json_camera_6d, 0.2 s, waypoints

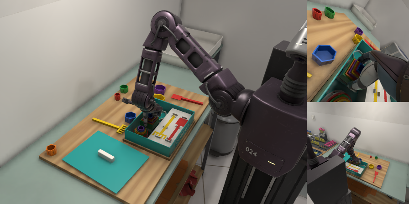R -14 76 1127, -5 81 58, 47 -50 73, 56, tips 13 5 105, 20 73 105, 5 73 105, -8 34 48, -18 34 44. Base. Camera 773, 5 -81 -58
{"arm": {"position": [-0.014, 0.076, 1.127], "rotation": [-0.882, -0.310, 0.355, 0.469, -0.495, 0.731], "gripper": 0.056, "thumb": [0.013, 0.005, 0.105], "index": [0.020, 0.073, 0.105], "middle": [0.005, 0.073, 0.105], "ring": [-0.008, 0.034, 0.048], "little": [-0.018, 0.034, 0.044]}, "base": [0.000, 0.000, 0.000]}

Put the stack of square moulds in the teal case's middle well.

{"arm": {"position": [-0.014, 0.081, 1.130], "rotation": [-0.884, -0.307, 0.352, 0.465, -0.497, 0.733], "gripper": 0.041, "thumb": [0.014, 0.018, 0.104], "index": [0.019, 0.066, 0.105], "middle": [0.005, 0.067, 0.104], "ring": [-0.008, 0.034, 0.048], "little": [-0.018, 0.034, 0.044]}, "base": [0.000, 0.000, 0.000]}
